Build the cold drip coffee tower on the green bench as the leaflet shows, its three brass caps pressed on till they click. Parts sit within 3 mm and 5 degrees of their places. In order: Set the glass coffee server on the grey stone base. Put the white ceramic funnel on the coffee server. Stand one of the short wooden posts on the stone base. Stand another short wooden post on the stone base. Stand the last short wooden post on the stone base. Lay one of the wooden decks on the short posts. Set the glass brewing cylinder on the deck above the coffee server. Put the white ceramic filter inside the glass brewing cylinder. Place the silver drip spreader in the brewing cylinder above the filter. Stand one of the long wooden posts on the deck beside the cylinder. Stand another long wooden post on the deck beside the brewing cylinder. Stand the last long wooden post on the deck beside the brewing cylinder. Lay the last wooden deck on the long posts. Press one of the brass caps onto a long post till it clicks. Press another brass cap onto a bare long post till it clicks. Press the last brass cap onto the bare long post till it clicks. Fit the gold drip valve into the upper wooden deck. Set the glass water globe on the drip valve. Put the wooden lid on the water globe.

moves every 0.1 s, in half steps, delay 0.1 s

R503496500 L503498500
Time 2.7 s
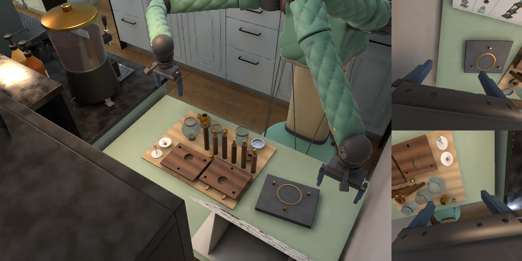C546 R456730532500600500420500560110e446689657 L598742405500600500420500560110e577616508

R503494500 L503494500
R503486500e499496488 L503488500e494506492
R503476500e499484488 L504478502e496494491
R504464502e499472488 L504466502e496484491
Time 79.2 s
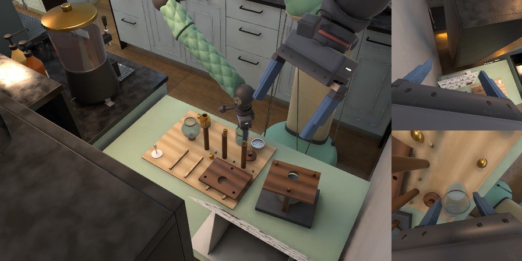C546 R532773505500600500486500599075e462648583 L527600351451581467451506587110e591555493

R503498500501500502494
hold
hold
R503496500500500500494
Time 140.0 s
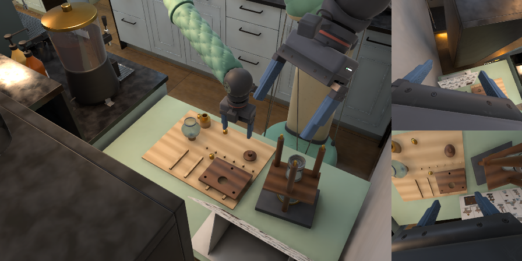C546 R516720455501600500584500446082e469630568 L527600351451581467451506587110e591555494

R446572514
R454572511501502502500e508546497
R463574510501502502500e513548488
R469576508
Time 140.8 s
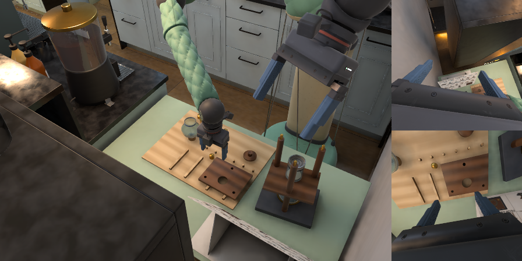C546 R499754458500600500582500443082e469648571 L527600351451581467451506587110e591555494

R491584504500504500500
R495580503
R498568504498502501500
R501548502
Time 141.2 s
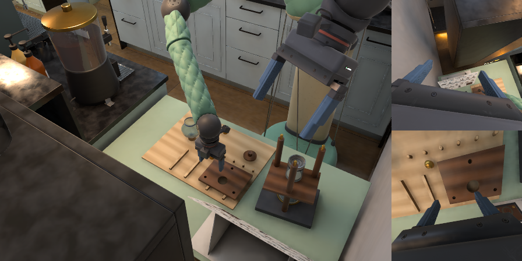C546 R497772459501600501581500442082e473658570 L527600351451581467451506587110e591555494

R503524500
R503504500
R501496502
hold
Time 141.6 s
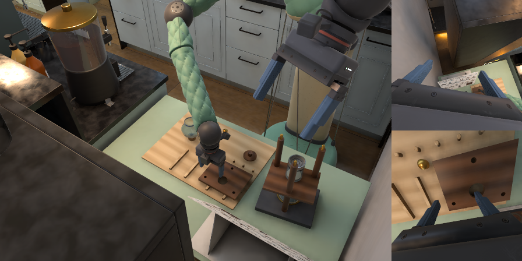C546 R497777459500600500581500441082e474661570 L527600351451581467451506587110e591554494

hold
hold
R503496498
hold
hold
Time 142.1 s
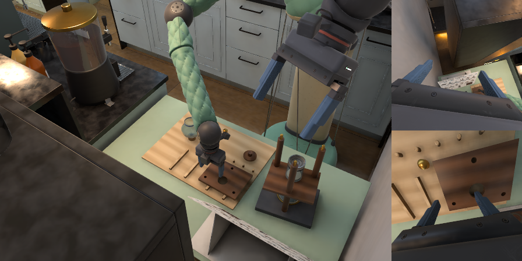C546 R497777459500600500581500441082e475661569 L527600351451581467451506587110e591555494

R501500502e518510480
R501516502
R501534502
R502542503
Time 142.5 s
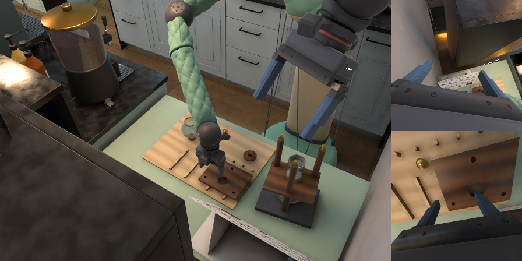C546 R497780458500600500581500441082e476662568 L527600351451581467451506587110e591555494

R501534502
R503518500
hold
R502496503500502500500
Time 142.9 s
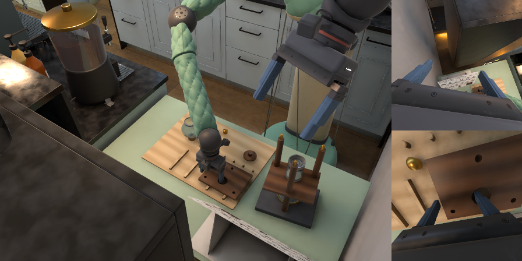C546 R497786458500600500581500441082e478665567 L527601351451581467451506587110e591555494

R502494503500502500460
R501496502500500500460
R501496502500500500460
R501498502501500502460
